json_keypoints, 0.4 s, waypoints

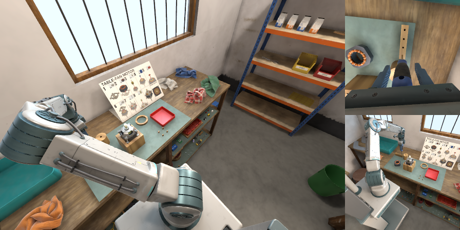R 628 191 157, 1 1 -100, 95 32 2, 58. Base. Camera -15 100 781, 53 -43 -73, -63 -77 0
{"arm": {"points": [626.1, 189.3, 276.9, 591.1, 178.7, 156.2, 664.7, 203.2, 157.6]}, "base": [0.0, 0.0, 0.000]}

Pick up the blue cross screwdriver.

{"arm": {"points": [626.5, 189.0, 276.7, 610.6, 184.8, 156.4, 646.1, 196.6, 157.1]}, "base": [0.1, 0.0, 0.000]}
